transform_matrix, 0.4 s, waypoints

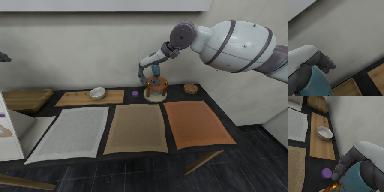R 694 -69 124, 0 1 -100, 49 87 1, 21, tips 22 37 153, 30 79 154, 6 79 154. L 659 557 259, 0 0 -100, -100 0 0, 119, tips 21 13 152, 30 -130 154, 6 -130 154. Base. Head -5 42. Camera 262 -7 413, 74 -6 -67, -9 -100 0
right matrix: -0.871 0.491 0.004 0.694 0.491 0.871 0.005 -0.069 -0.001 0.007 -1.000 0.124; gripper: 0.021; thumb: 0.022 0.037 0.153; index: 0.030 0.079 0.154; middle: 0.006 0.079 0.154
left matrix: 0.000 -1.000 0.000 0.659 -1.000 0.000 0.000 0.557 0.000 0.000 -1.000 0.259; gripper: 0.119; thumb: 0.021 0.013 0.152; index: 0.030 -0.130 0.154; middle: 0.006 -0.130 0.154
base: 0.000 0.000 0.000
head: -0.087 0.733

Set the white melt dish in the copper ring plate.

right matrix: -0.872 0.490 0.003 0.695 0.490 0.872 -0.002 -0.057 -0.004 0.000 -1.000 0.144; gripper: 0.049; thumb: 0.022 0.022 0.153; index: 0.030 0.093 0.154; middle: 0.006 0.094 0.154
